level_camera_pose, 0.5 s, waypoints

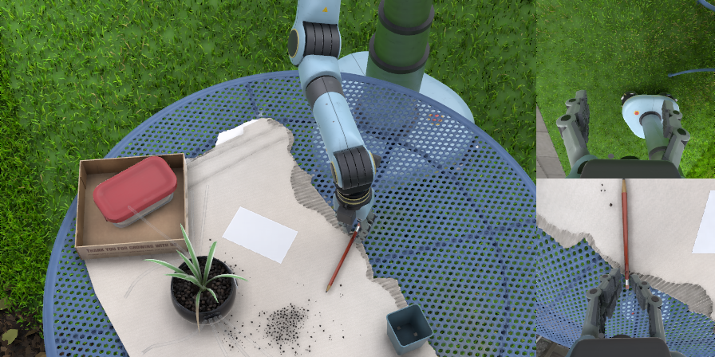R 156 1437 752, 8 100 -3, -89 9 44, 17. L 739 1454 1040, 0 100 0, -93 0 -36, 104. Camera 2207, -1 85 52, 100 1 0
R539859438508600497411509544017 L685864510500600500407500464104

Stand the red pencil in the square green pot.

R539867438508600497411508544017 L685863510
